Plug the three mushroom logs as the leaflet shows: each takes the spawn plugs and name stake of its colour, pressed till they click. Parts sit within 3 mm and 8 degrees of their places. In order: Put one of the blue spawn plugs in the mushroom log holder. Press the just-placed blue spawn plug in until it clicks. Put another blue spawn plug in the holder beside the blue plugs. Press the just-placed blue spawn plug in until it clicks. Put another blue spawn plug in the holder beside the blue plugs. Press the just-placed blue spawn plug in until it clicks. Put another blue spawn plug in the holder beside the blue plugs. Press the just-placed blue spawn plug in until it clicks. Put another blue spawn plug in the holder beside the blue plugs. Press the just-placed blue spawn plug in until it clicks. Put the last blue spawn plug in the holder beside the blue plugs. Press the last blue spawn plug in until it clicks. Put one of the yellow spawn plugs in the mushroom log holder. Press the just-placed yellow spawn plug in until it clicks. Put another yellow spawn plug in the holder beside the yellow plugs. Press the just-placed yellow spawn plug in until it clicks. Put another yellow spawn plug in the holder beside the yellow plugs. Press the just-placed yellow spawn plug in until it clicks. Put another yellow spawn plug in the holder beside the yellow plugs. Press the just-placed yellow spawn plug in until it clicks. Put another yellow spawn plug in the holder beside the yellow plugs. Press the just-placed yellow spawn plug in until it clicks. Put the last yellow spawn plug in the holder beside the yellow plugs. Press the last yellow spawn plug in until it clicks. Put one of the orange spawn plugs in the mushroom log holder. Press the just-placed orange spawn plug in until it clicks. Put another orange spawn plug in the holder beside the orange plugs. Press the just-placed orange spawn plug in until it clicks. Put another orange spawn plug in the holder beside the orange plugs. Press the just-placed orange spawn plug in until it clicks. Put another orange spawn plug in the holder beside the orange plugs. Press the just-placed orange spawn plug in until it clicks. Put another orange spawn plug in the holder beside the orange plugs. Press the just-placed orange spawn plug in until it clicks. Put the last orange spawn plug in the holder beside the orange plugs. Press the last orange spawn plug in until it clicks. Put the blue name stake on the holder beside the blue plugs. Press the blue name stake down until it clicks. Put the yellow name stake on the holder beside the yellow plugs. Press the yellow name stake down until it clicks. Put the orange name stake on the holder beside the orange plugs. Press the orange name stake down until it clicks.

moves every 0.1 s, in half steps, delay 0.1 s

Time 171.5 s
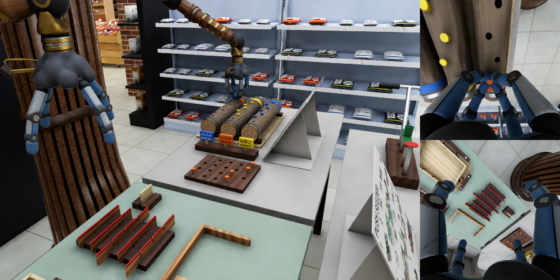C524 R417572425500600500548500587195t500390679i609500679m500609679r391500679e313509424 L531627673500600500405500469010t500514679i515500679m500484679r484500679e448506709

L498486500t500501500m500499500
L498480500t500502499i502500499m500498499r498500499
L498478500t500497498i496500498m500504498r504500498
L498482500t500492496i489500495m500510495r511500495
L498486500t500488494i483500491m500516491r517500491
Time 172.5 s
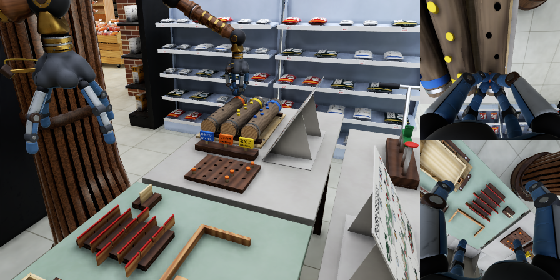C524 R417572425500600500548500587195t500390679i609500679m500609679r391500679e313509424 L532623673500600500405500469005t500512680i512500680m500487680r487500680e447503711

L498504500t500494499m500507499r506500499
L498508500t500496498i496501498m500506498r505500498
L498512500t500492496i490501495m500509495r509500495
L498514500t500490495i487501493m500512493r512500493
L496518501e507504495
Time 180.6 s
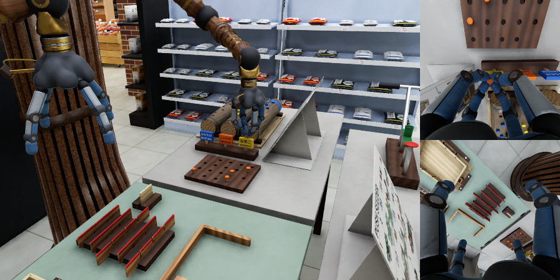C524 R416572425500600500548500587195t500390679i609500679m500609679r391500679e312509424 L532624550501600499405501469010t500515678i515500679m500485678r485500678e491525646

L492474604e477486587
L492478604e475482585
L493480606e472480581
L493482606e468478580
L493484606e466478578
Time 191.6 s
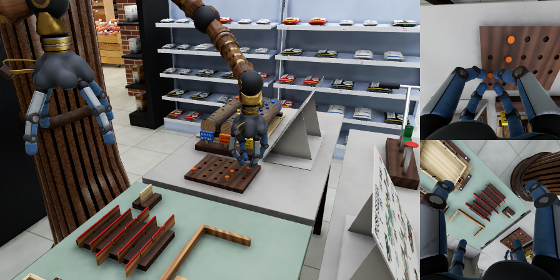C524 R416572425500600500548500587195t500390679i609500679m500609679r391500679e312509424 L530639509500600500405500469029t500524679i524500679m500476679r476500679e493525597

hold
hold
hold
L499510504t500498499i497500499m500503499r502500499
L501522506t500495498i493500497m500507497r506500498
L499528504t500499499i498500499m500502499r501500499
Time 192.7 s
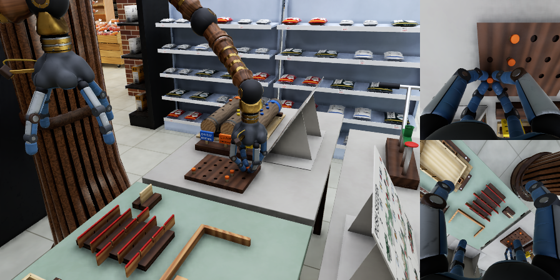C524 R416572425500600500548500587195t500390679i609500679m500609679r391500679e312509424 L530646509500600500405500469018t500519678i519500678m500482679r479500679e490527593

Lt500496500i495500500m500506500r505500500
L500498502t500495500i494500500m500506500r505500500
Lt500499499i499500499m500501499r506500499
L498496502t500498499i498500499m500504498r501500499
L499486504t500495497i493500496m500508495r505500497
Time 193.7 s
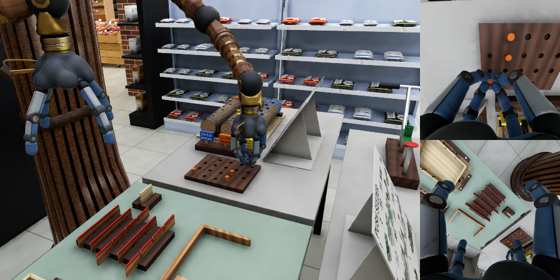C524 R416572425500600500548500588195t500390679i609500679m500609679r391500679e312509424 L530638511501600500405501469010t500516679i515500679m499486680r484500679e494525600

L496460592t500491495i487500493m501514492e510500600
L494462604e504498605
L495466608e496498606
L495470608e492496601
L495472608e489492597
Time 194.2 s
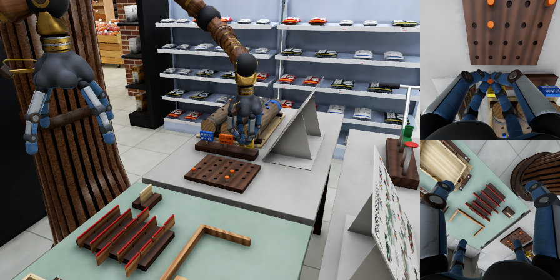C524 R416572425500600500548500587195t500390679i609500679m500609679r391500679e312509425 L528627537501600499405501469010t500515679i514500679m500486680r485500679e494525635

L495472608e485488596
L493474610e480486594
L495474610e478482593
L495476610e476478589
L495478610e471476588
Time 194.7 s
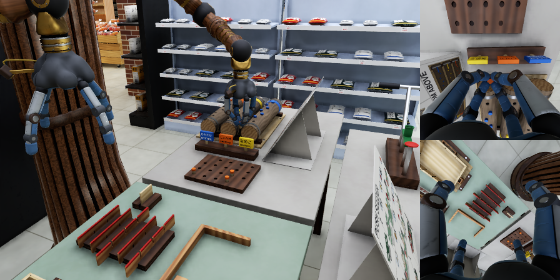C524 R416572425500600500548500587195t500390679i609500679m500609679r391500679e312509424 L527620563501600499405501469010t500515679i514500679m500486680r485500679e488522657

L495478612e469474584
L493480610e466472582
L495484610e464468579
L493486610e459468575
L493488612e457466572
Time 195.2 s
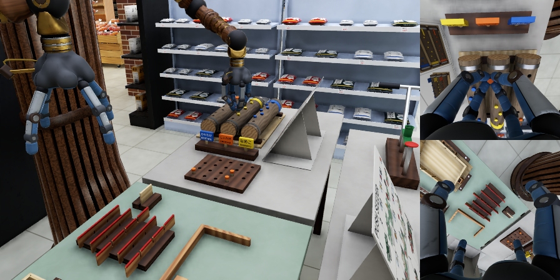C524 R416572425500600500548500587195t500390679i609500679m500609679r391500679e312509424 L525614595501600500405501469010t500515679i514500679m500486680r485500679e475513686

L495490612t500492496i488500494m501512494e456466568
L495494608i490500494m501511494r509500495e455466562
L493496610t500493497i491500495m501510495r508500496e452466558
L493500610e452468552
L493504608t500493496e451472546
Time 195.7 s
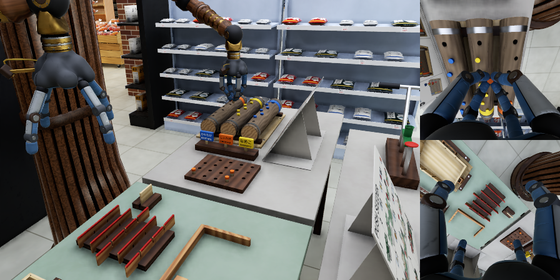C524 R416572425500600500548500587195t500390679i609500679m500609679r391500679e312509424 L523613622501600500405500469010t500516679i515500679m500486680r485500679e464506701

L494512604e456476539
L495520596e462482530
L495528574
L496532551
L496528525
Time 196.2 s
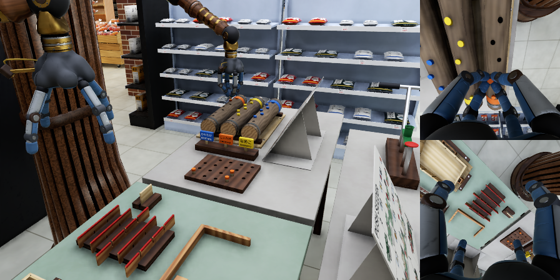C524 R416572425500600500548500587195t500390679i609500679m500609679r391500679e313509424 L521617649500600500405500469010t500516679i515500679m500486680r485500679e452500710

L497520509
L498510500
hold
hold
hold
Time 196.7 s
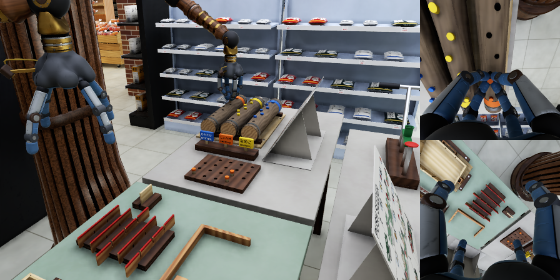C524 R417572425500600500548500588195t500390679i609500679m500609679r391500679e313509424 L521622652500600500405500469010t500516679i515500679m500486680r485500679e450502710

hold
hold
L498498498
hold
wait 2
L498508500
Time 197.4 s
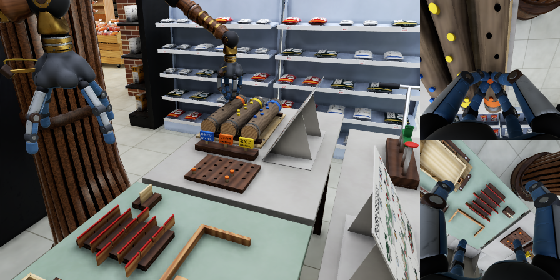C524 R417572425500600500548500587195t500390679i609500679m500609679r391500679e313509424 L521622652500600500405500469010t500516679i515500679m500486680r485500679e450502710

L498518500
L498520500
L498516500
L498512500
L496510499t500492496i490500495m500512494r509500495
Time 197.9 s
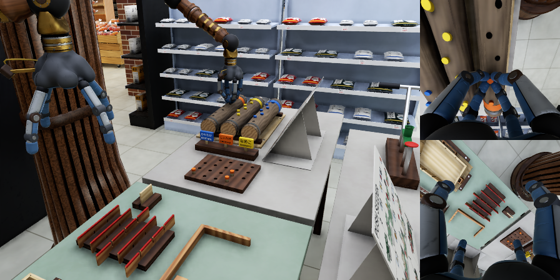C524 R417572425500600500548500588195t500390679i609500679m500609679r391500679e313509424 L521626652500600500405500469010t500515679i515500679m500486680r485500679e450504709

L496508499i488500494m500513493r510500495
Lt500491495i487500493m501514492r511500494
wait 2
L498498500t500495498i494500497m500507497r506500497
L498496500t500500501i499500500m500500501r500500501
L498492500t500501500i501500500m500499500r499500500
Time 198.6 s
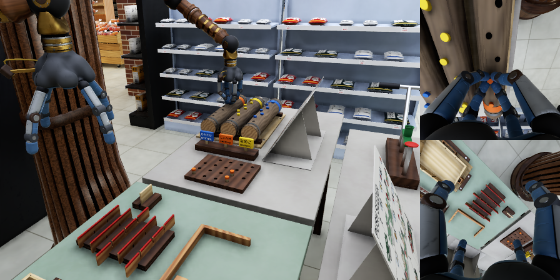C524 R417572425500600500548500587195t500390679i609500679m500609679r391500679e313509424 L521627652500600500405500469010t500515679i515500679m500486680r485500679e450505708

L498488500t500502499i502500499m500499499r498500499
L498482500t500502499i502500499m500498499r498500499
L498480500t500497498i496500498m500506497r503500498
L498482500t500493497i491500496m500511495r509500496
L498486500t500489495i485500493m500516492r514500493e507488503
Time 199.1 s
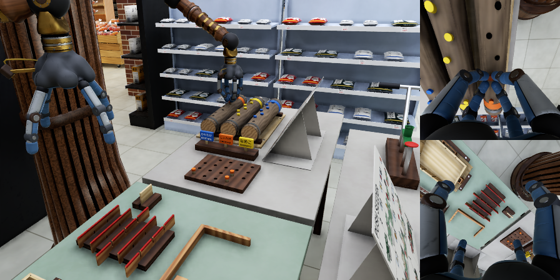C524 R417572425500600500548500587195t500390679i609500679m500609679r391500679e313509424 L521624652500600500405500469014t500518679i516500679m500484679r483500678e450504709

Lt500498501i498500501m500502501r501500501
L498500500t500499502i499499502m500502502r500499503
Lt500498501i498499501r501499502
L498502500t500495500i495500500m500505499r504499500
L498502500t500494499i493500499r506500499
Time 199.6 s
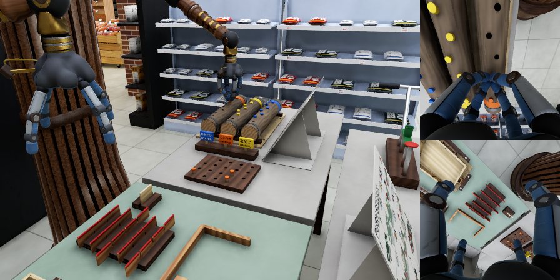C524 R417572425500600500548500587195t500390679i609500679m500609679r391500679e313509424 L521623652500600500405500469004t500513679i513500680m500489680r486500680e450502710

L496504501t500494499r507500499
L498508500r507500499
L498512500t500494497i491500495m501509496r507500496
L498514500t500493496i490500495m501510495r508500495
L496518501t500491495i487500493m501514493r511500493
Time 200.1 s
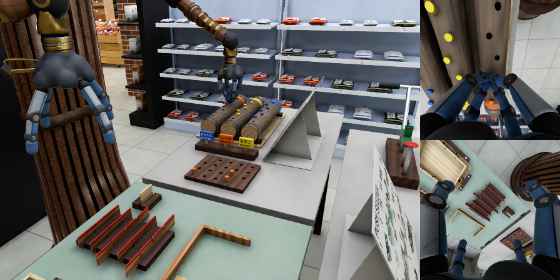C524 R416572425500600500548500587195t500390679i609500679m500609679r391500679e313509424 L521625651500600500405500469002t500511680i511500681m499489681r488500681e450504709

L496520501
L496522501
L498518500
hold
hold
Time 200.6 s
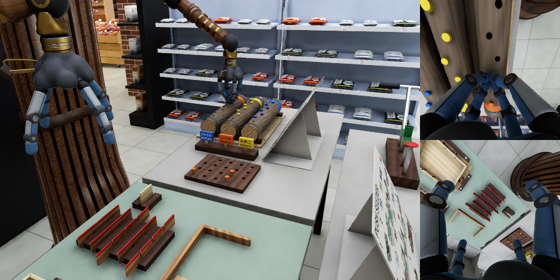C524 R416572425500600500548500587195t500390679i609500679m500609679r391500679e313509424 L521626652500600500405501469001t500510680i511500681m499490681r488500680e451505708

L496502501
L498486498t500492496m501512494
L498470488t500497497i493500495m501506495r505500496
L496456472t500507499i505500498m501494498r495500498
L493456442t500514500i512500498m501487498r489500499e525490494
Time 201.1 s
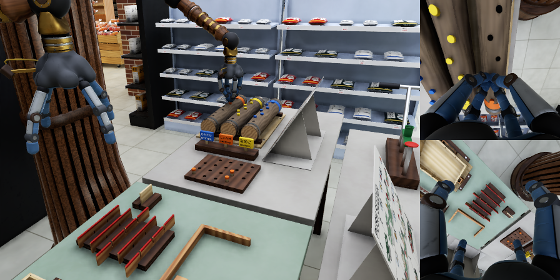C524 R417572425500600500548500588195t500390679i609500679m500609679r391500679e313509424 L521621649500600500405500469003t500512679i512500680m499489680r487501679e451503709

L491462414t500513500i512500499m501487500r489499500e539502480
L492472400t500508500i510500500m500490501e545516467
L494480398r496500500e546524460
L494486396m500498500e547528454
L492488396e546532448
